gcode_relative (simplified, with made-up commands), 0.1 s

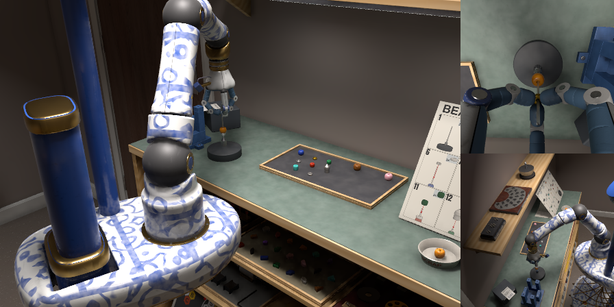R 365 387 136, 0 0 -100, 18 98 0, 8, tips 0 -11 132, 11 6 132, -10 6 132. Base. Camera -231 -987 694, 37 83 -42, 90 -43 -5

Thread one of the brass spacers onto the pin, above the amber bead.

G91 G1 X-0.9 Y0.2 Z-10.7 A0.0 B0.0 C0.0 S0.0
